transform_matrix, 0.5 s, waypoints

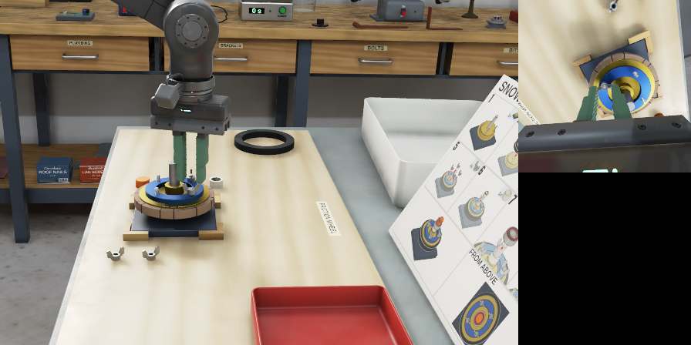R 557 -27 103, 0 0 -100, -96 27 0, 20. Base. Camera 581 -1016 500, 7 93 -37, 100 -7 4
matrix: -0.267 -0.964 0.003 0.557 -0.964 0.267 -0.002 -0.027 0.001 -0.003 -1.000 0.103; gripper: 0.020
base: 0.000 0.000 0.000

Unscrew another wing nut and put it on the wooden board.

matrix: -0.956 -0.292 -0.002 0.557 -0.292 0.956 -0.003 -0.027 0.003 -0.002 -1.000 0.102
base: 0.000 0.000 -0.001
